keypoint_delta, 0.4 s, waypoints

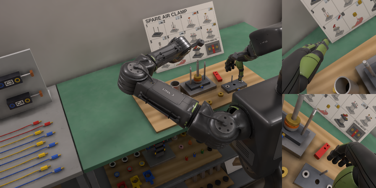R 339 812 1087, -5 100 0, -40 -2 92, 70, tips 15 4 125, 21 89 125, 4 89 125, -13 89 121, -27 91 109. L 62 768 1077, 1 100 0, 41 -1 -91, 29, tips 55 -104 75, 26 -142 99, 4 -153 102, -17 -145 97, -40 -123 85. Base. Camera 910, -8 63 77, 99 12 0

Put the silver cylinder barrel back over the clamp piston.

R499502497513498505516502497t500500500i500500500m500500500r500500500l500501500 L500500500500500500500500500t500500501i500498497 B500500500
